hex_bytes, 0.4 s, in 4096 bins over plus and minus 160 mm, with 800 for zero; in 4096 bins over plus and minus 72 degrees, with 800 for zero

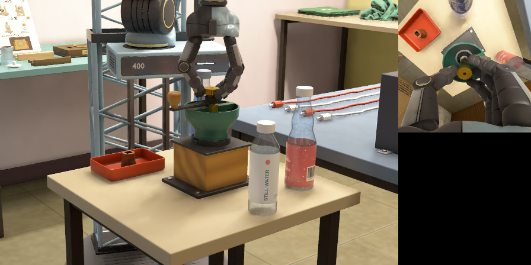R 32 288 1371, 1 100 -1, 100 -1 -1, 30, tips 0 -27 176, 30 16 176, 0 27 179, -30 16 176. Camera 1318, 0 27 96, 100 -1 0

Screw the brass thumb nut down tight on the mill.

8067FE7FF7FE80638EBDB80079B80880087880D80085380180087880D
